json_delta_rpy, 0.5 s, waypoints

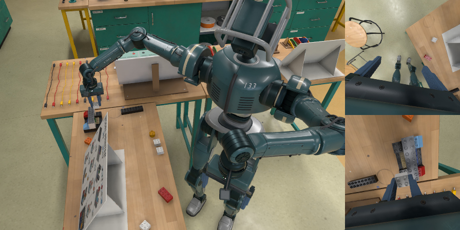R 271 -673 111, 0 2 -100, 73 -69 -1, 31. L 530 159 371, 0 0 -100, 0 -100 0, 110. Base. Camera 935 243 1044, -61 -39 -69, -55 84 1

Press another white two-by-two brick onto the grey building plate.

{"right": {"position": {"x": 12.4, "y": -32.0, "z": -12.1}, "rotation": {"roll": -0.4, "pitch": -0.2, "yaw": -0.9}, "grip": 0.00}, "left": {"position": {"x": 0.0, "y": 0.1, "z": -0.1}}, "base": {"forward": 0.0, "left": 0.1, "turn_left": 0.0}}
